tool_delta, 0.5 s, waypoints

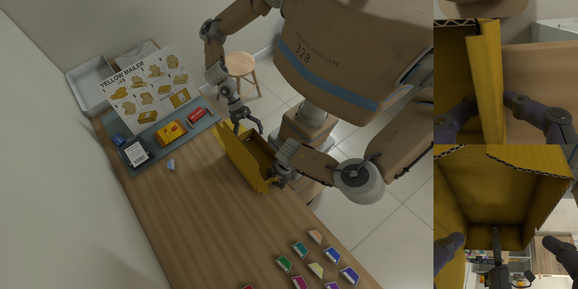R 55 834 476, 37 74 -56, 83 0 55, 88, tips 0 -55 146, 0 50 147. L 139 926 301, -14 99 -6, 55 2 -84, 2, tips 0 2 143, 0 -17 143. Base. Camera 950, -10 88 47, 99 11 0

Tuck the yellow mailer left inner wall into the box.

R466489539500496500492t500506500i500498500 L501499503500500500498t500477484i500526488 B500500500
